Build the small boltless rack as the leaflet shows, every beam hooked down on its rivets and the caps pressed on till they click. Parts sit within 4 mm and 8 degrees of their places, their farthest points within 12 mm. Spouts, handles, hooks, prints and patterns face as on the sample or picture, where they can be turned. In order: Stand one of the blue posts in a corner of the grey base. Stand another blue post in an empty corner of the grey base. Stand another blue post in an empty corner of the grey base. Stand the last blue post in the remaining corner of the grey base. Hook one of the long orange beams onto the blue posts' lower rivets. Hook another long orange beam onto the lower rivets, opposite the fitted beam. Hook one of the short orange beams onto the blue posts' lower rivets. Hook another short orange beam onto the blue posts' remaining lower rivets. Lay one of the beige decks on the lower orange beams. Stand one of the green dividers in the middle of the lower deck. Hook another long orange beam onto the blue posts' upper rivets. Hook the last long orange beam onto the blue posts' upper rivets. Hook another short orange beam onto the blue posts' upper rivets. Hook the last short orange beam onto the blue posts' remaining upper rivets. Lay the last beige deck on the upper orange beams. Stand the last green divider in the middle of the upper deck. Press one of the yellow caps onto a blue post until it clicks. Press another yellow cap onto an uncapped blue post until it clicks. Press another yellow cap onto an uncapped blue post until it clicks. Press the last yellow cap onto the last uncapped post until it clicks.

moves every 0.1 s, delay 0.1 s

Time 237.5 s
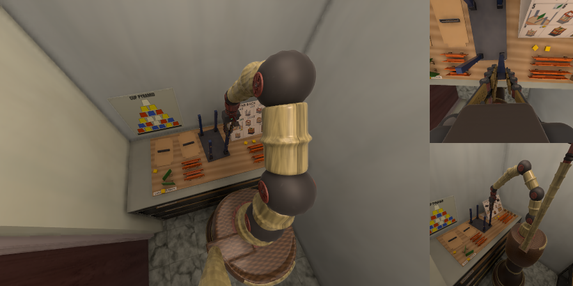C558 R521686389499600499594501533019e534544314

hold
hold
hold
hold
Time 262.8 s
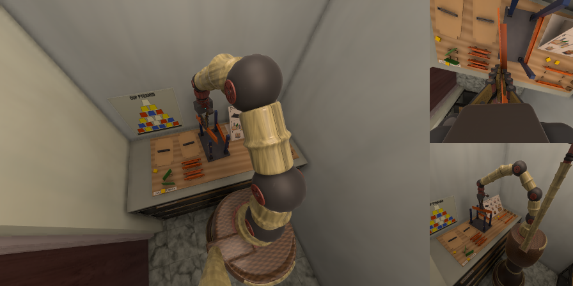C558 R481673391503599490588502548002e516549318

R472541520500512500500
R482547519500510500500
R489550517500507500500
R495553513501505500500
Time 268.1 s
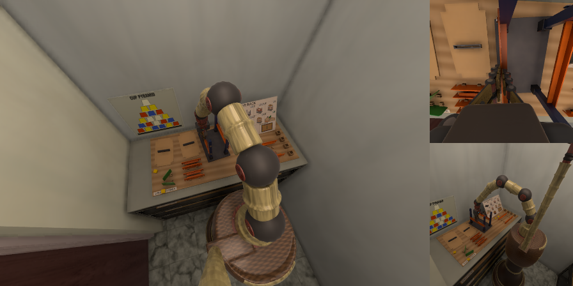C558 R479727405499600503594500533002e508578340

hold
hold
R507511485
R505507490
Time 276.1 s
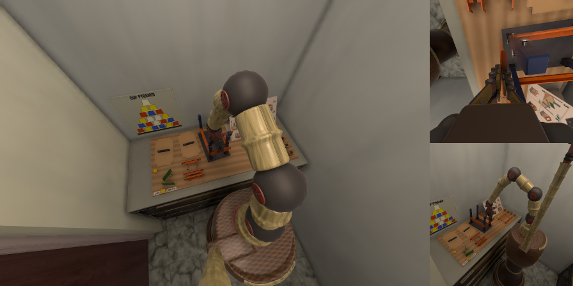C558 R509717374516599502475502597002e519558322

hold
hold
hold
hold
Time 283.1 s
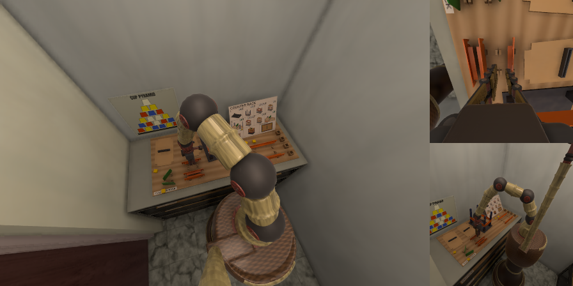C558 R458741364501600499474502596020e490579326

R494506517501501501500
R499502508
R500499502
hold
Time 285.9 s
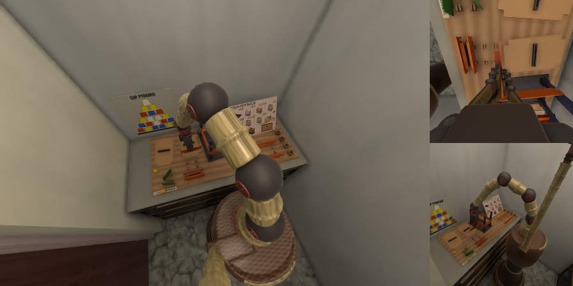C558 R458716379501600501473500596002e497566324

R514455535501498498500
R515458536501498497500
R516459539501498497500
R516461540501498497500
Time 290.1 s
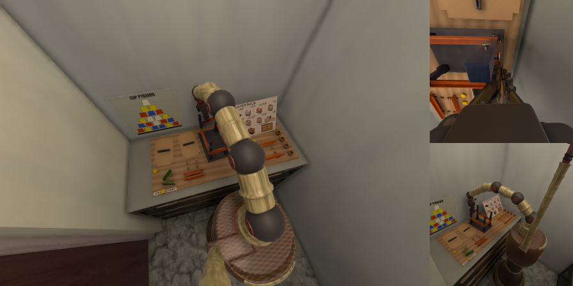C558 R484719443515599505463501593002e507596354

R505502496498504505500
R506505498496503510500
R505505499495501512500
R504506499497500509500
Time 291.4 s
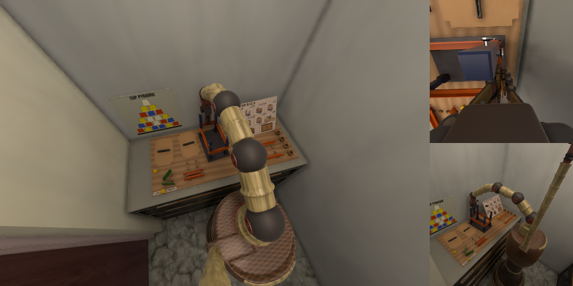C558 R485725443501600499466501594002e512600358

R499522495
R496514494
R492514492
R490514491
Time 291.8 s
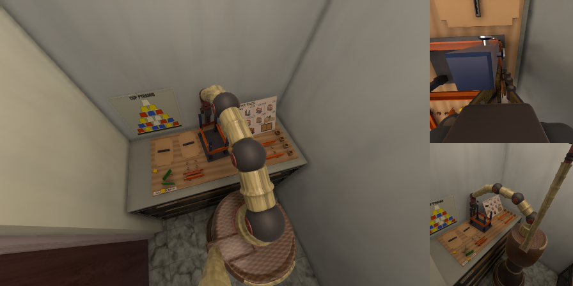C558 R484728444501600499466501594002e510602360

R491514492
hold
hold
R495510494
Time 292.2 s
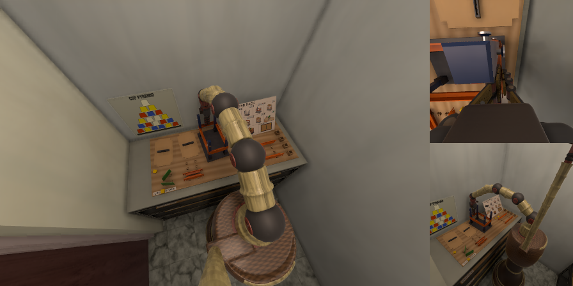C558 R482728444501600499466501594002e508603360

R497506496
R500503497
R501499499500500501514
R501499499
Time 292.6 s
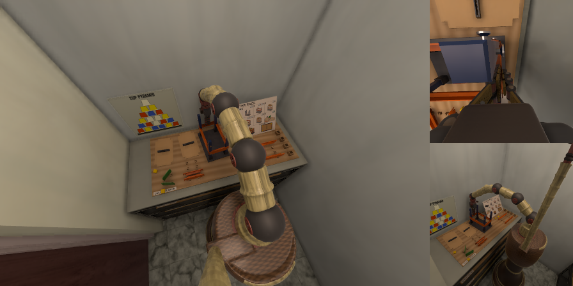C558 R484727443501600498466502594002e510602359

hold
hold
R501498498
hold
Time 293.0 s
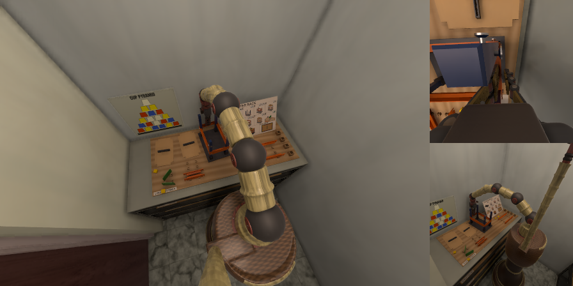C558 R485728443501600498466502594016e512602358

R502496498
R502492499
R502485498500500500516
R502475495
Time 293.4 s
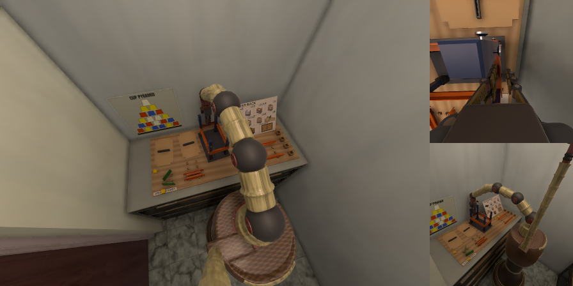C558 R485726442500600499466501594020e512600358

R502467488
R504468473
R504477458
R497489448
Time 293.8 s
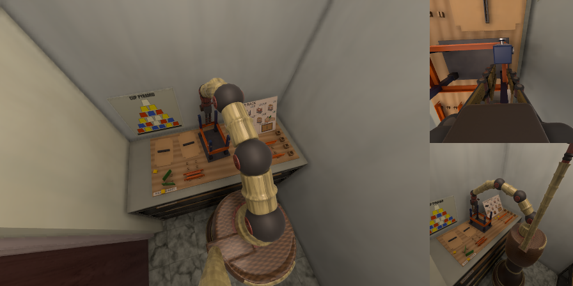C558 R486714432500600499466501594035e513584349

R488498447
R475505453
R464509463
R455514474500501500500
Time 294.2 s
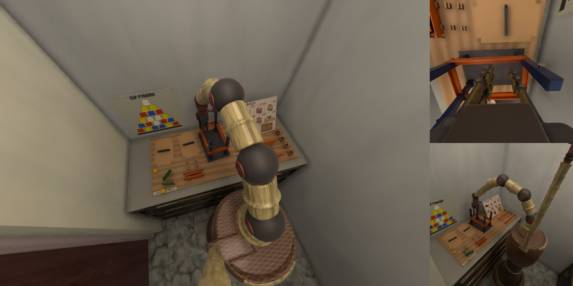C558 R478714416500600499467501594036e510576343

R451517483
R452522492
R455527497
R461535501
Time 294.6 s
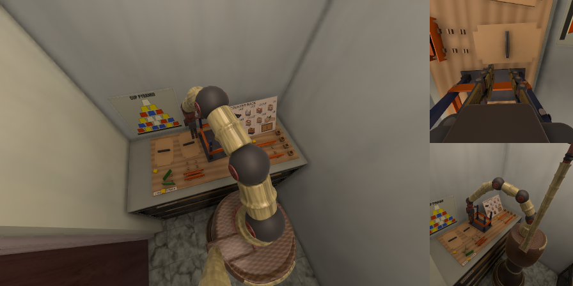C558 R459723410501600499467501595036e499582341

R468540502
R480542502
R489538502
R496527501
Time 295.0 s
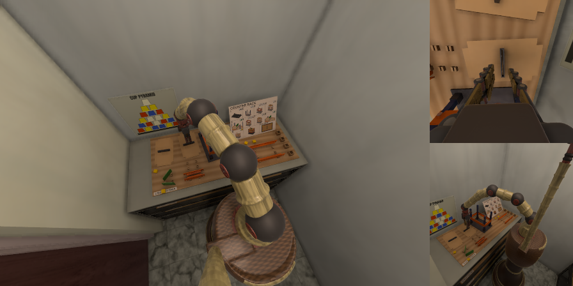C558 R446742410502600499467502594036e489601345

R500517500
R501506499
hold
R501498500
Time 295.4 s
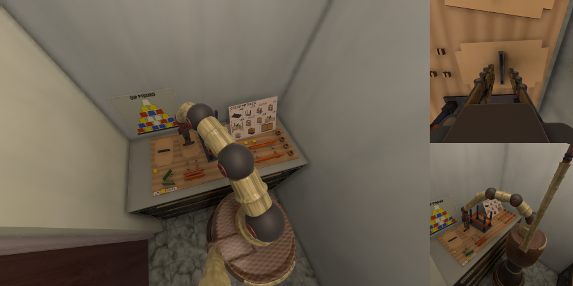C558 R446747410501600499467501595036e488605346

hold
hold
hold
R502501499500500501500
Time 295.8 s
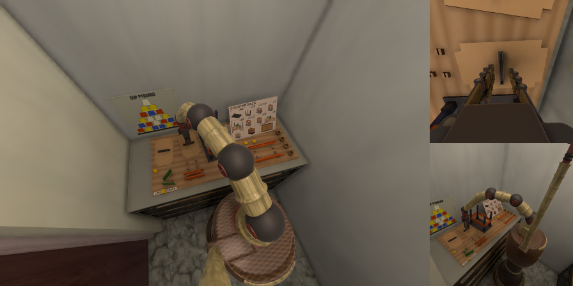C558 R446747410501600499467501594036e488605346

R502504499
R502509500
R501512501500500501464
R502511499
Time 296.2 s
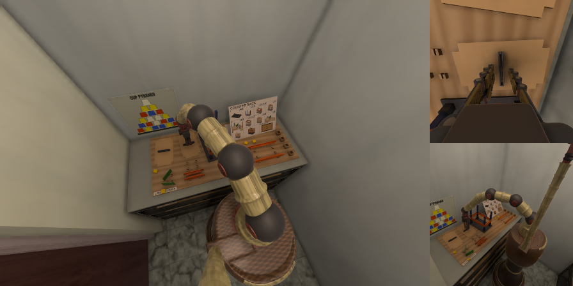C558 R446751411500600499467501595036e488608347

R502508498
R501502499501500500500
hold
hold
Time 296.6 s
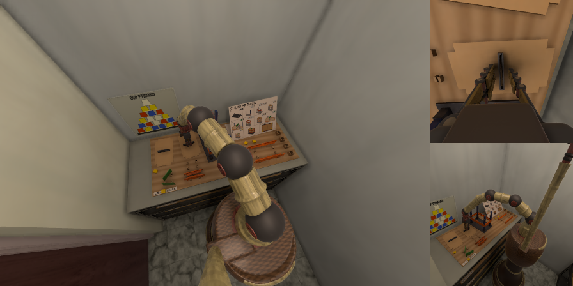C558 R446754410500600499467500595030e488610347

hold
hold
hold
R501492500
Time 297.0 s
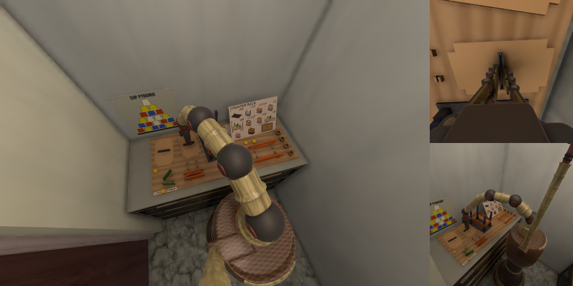C558 R446754411500600500467500595013e487610347

R501484499
R501470499
R502459498
R502449498
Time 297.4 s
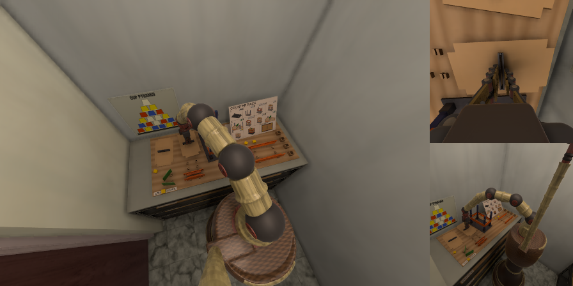C558 R446746410499600500467500595012e488605346

R502444497
R502441497
R503441497
R506441496
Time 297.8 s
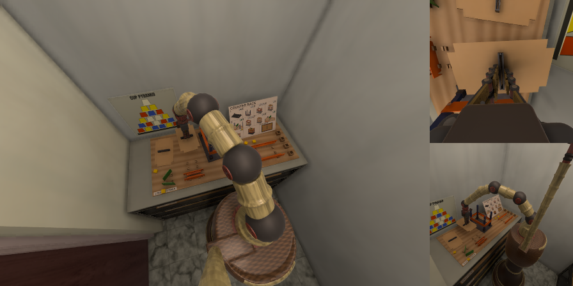C558 R446724410499600500467500595012e491589341

R508441495
R511441494
R514442494
R518443495500500500500
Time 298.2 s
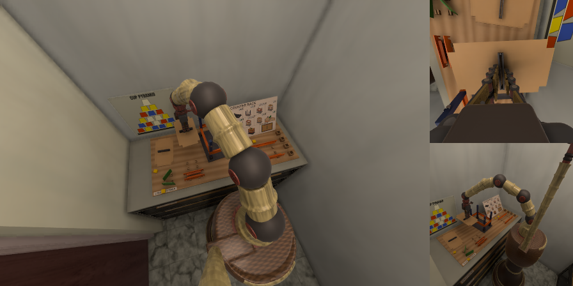C558 R449701408499600500467500594012e497574334

R523445496
R531450496
R538457496500499500500
R547469497501499500500
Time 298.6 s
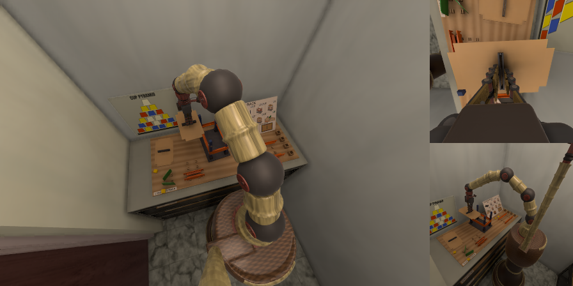C558 R459680406499600501467499594012e505560326

R554480499
R557491502
R557499506501499499500
R554509509
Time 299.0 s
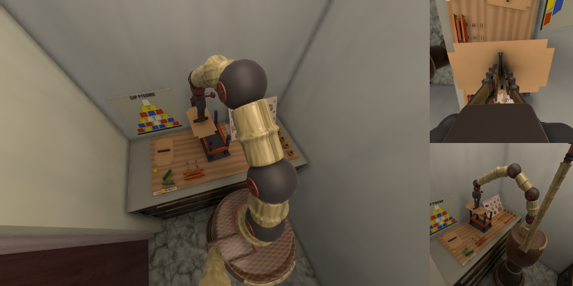C558 R480673407498600502466498594012e516551321

R548515511501499500500
R532519512
R517522509
R506520505501500499500
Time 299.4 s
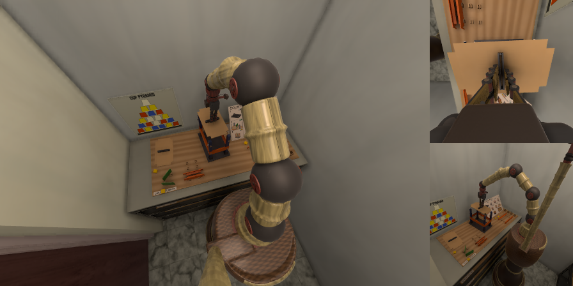C558 R496682412498600503465497594012e523554326

R502514501
R500504499
R501499498
hold
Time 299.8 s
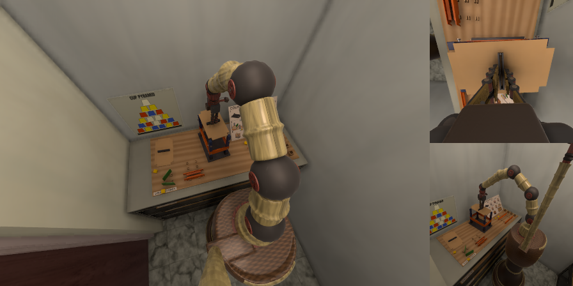C558 R497686412499600504465496594012e523555327

hold
hold
hold
hold
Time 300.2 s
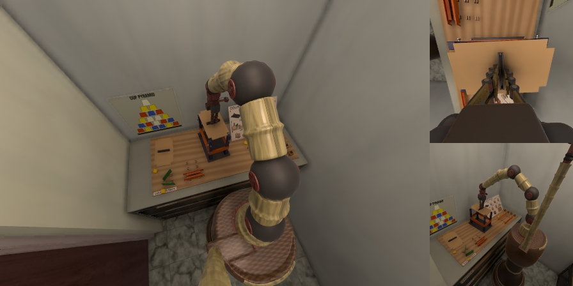C558 R497686413498600504465496594012e523555327

hold
hold
R501501499501500501500
R501504499
R501506498501500501500
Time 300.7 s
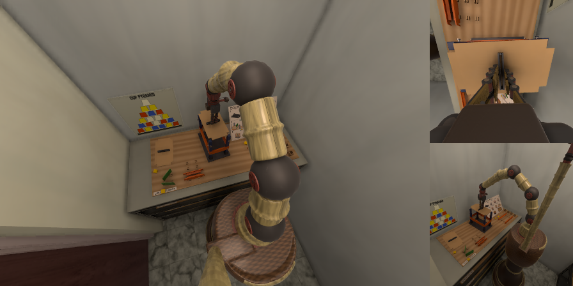C558 R497686413498600504465496594012e523555327

R502506498
R503505495
R504505493
R503504494
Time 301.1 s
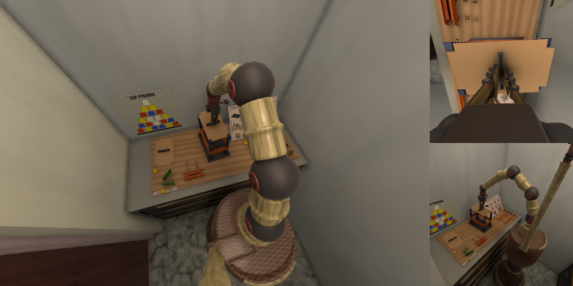C558 R497689412497600505465495594012e523556327

R502505497
R501509501498500499500
R500516503497500499500
R500525502497500499500
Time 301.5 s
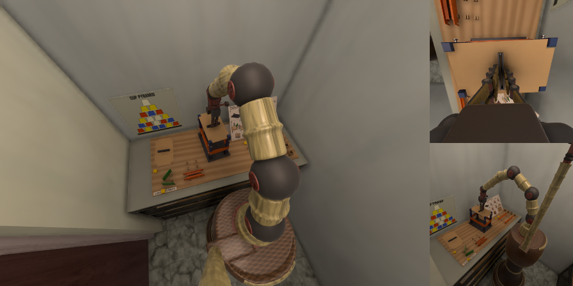C558 R498693411498600504465496594012e523558329

R500531501498500499500
R501534499499500499500
R501535499
R501533498
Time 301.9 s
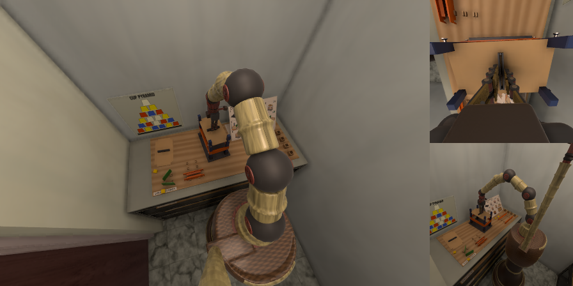C558 R497706412500600500465500594012e520566336

R501530498
R501523499
R501517499
R501512499500501500500
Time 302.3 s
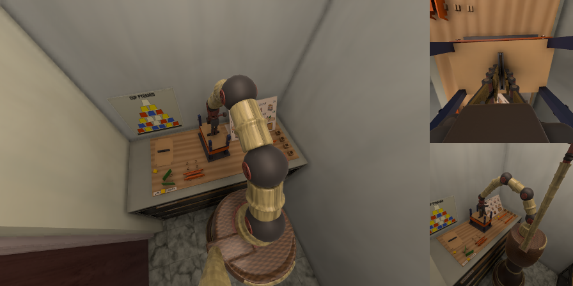C558 R497720412500600500465500594012e519574342

R501510498
R501509498500501501500
R501506499
R501503499
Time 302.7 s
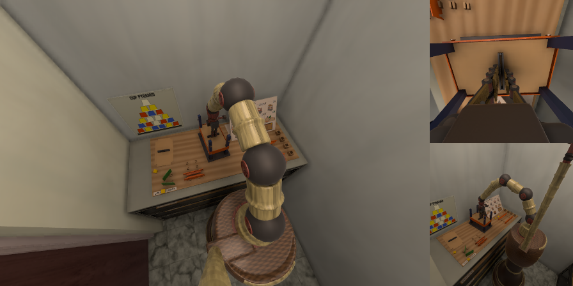C558 R497725411499600500467500594012e518577343

hold
hold
R501500499500500500524
hold
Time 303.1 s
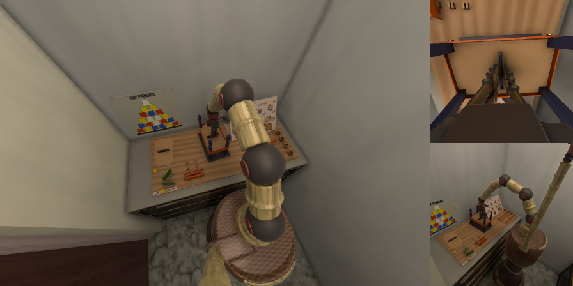C558 R497725412499600500467500594012e518578344

hold
hold
hold
hold
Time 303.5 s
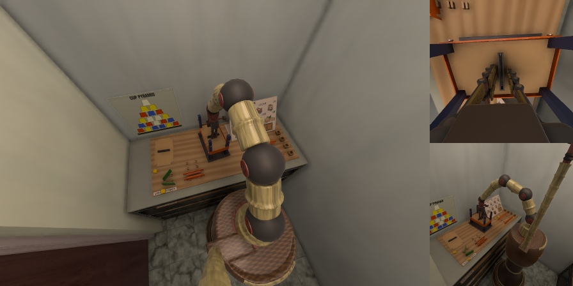C558 R497726411499600499467500594031e518578344

hold
hold
R501495499
R502490499
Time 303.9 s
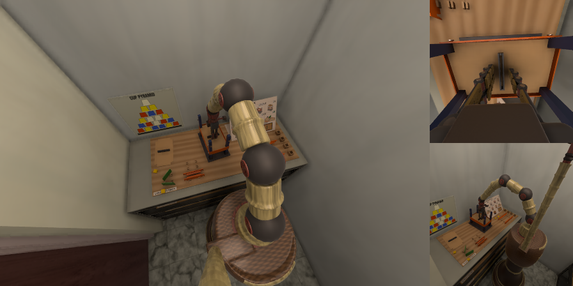C558 R497726411499600500467500594036e518578344

R500480498500500500484
R498470496500499500500
R489466490500497500500
R478471479500494500500
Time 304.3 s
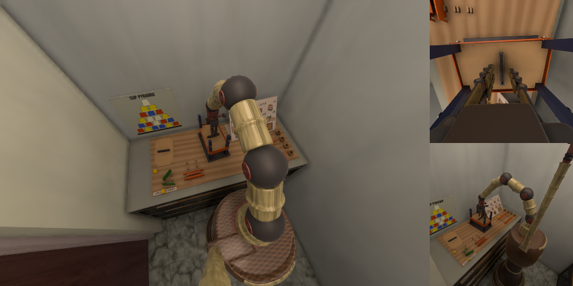C558 R496717410499600500466500594036e518573340

R467482471500492500500
R461493467500491500500
R459502465499490500500
R459507464499490500500
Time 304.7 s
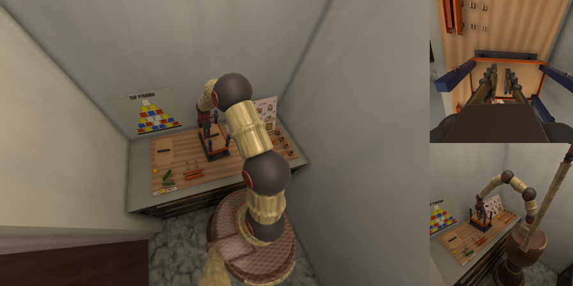C558 R482711399500600500455500589020e513566333

R460510465500490501500
R461512465500490501500
R462514465499490501500
R461515466499490501500
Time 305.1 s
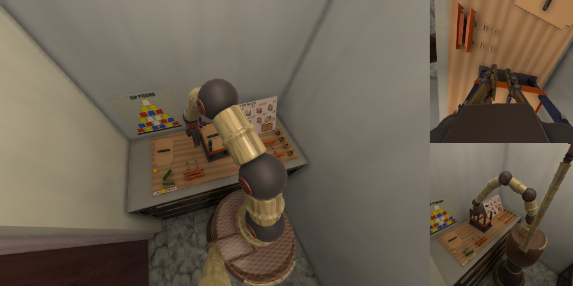C558 R465716385500600500443500582020e503566327

R461516466500490501500
R461516466500490501500
R462516466500490500500
R462517466500490500500
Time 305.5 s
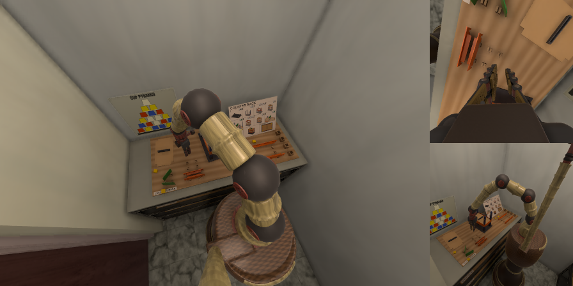C558 R448724371500600500431500573020e492570322

R462517466500490501500
R461516466500491501500
R461516467499491501500
R462516467499490501500
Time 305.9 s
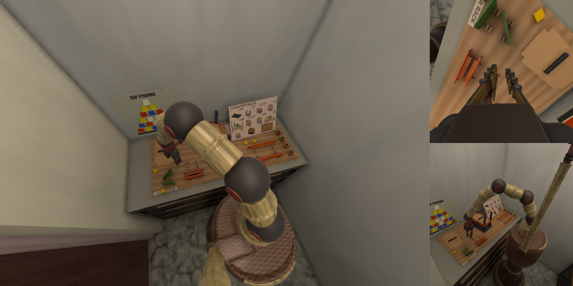C558 R432731357501600500422501563020e481576317

R465515469500491501500
R469513472500492501500
R476509478500494501500
R484506485500496501500
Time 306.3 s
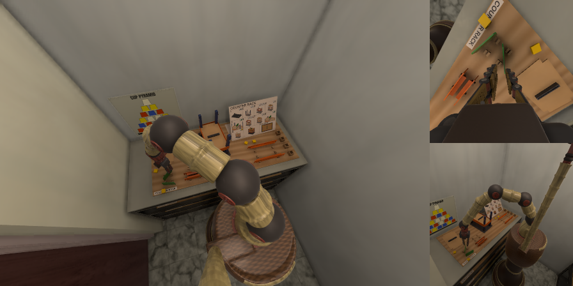C558 R418738345501600500415501552020e470583311

R492502492500498501500
R498500497
R501498499
hold
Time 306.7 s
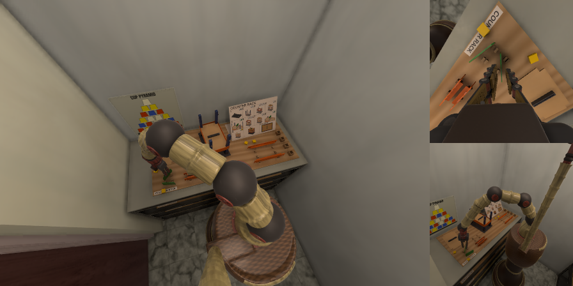C558 R414740342501600500413500550020e467585309

hold
hold
R501502499499499500500
R501507499
R502513500
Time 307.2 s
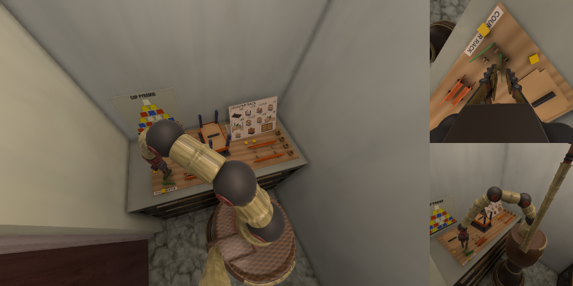C558 R414741342501600499413501549020e467585309

R502516500500500500480
R502515499
R501510499
hold
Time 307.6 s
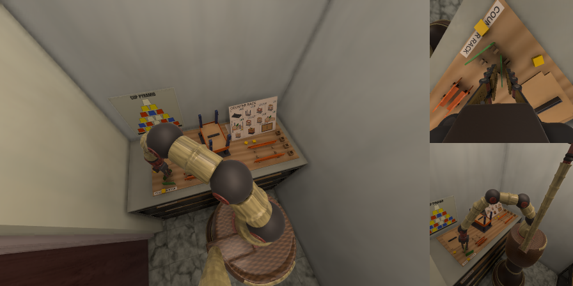C558 R415748342501600499413501549020e465591311

R501499499
hold
hold
hold
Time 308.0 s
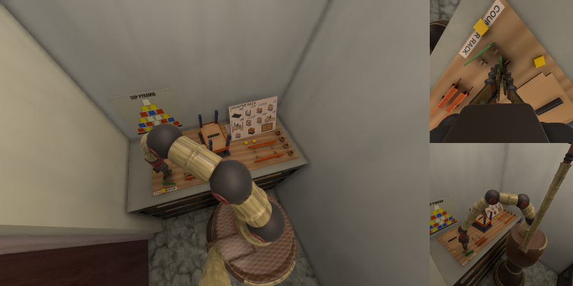C558 R415748342501600499413501549003e465592311

hold
R501492500
R502484500
R505473502500501501500
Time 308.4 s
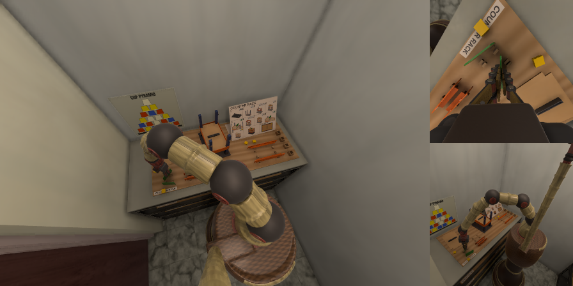C558 R415746342500600499413501549002e466589310

R510466505500502500500
R519461514500504500500
R527461522500506499500
R534464527500508499500
